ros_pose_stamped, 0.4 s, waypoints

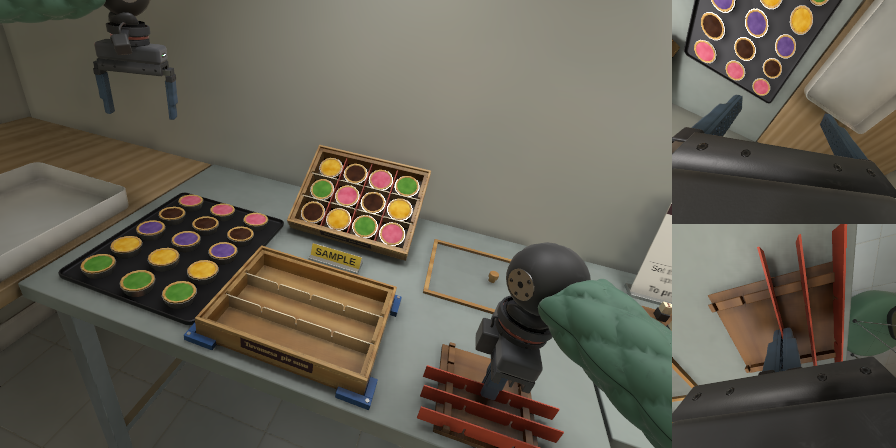R 422 -653 32, 0 0 -100, -94 35 0, 1. L 867 -30 252, 0 0 -100, 0 100 0, 110. Camera 82 -356 513, 84 -9 -53, -4 -99 11
right_pose: {position: {x: 0.4218, y: -0.6531, z: 0.0316}, orientation: {x: 0.571, y: -0.821, z: -0.003, w: 0.000}}
right_gripper: {position: 0.0012}
left_pose: {position: {x: 0.8667, y: -0.0297, z: 0.2519}, orientation: {x: 0.000, y: -1.000, z: -0.001, w: 0.001}}
left_gripper: {position: 0.1100}

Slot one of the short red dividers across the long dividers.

right_pose: {position: {x: 0.4257, y: -0.6464, z: 0.0739}, orientation: {x: 0.546, y: -0.838, z: 0.001, w: 0.000}}
right_gripper: {position: 0.0003}
left_pose: {position: {x: 0.8666, y: -0.0297, z: 0.2520}, orientation: {x: 0.000, y: -1.000, z: 0.000, w: 0.000}}
